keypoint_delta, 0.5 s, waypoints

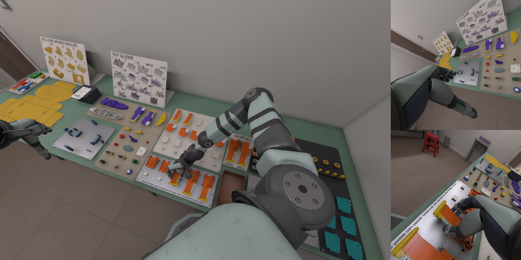R -93 703 222, 0 93 -38, -95 12 28, 32, tips 12 16 104, 20 60 105, 5 60 105, -9 36 47. L -425 361 213, 0 100 0, 52 0 -85, 81, tips 13 10 103, 18 -89 104, 3 -89 105, -11 -90 102. Base. Head -31 54. Camera 749, 0 81 58, 100 0 0

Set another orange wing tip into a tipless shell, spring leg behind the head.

R507502494458509511487497506t503522495i499490498m500491497r500500501 L500500500499500500499500500 B500500500
